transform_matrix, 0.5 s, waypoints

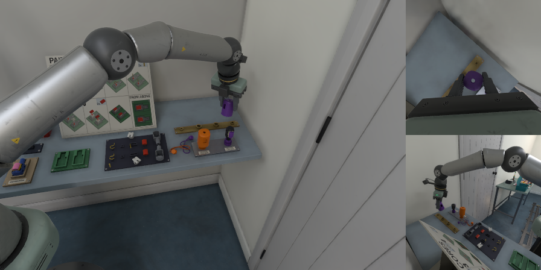R 610 -493 105, 19 -12 -97, -43 -90 3, 41. Base. Camera -150 -444 617, 75 4 -66, 10 -99 5
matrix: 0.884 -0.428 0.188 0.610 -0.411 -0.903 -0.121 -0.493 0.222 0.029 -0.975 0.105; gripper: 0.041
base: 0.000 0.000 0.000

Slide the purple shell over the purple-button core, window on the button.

matrix: 0.967 0.076 0.244 0.571 0.059 -0.995 0.077 -0.496 0.248 -0.060 -0.967 0.122; gripper: 0.031
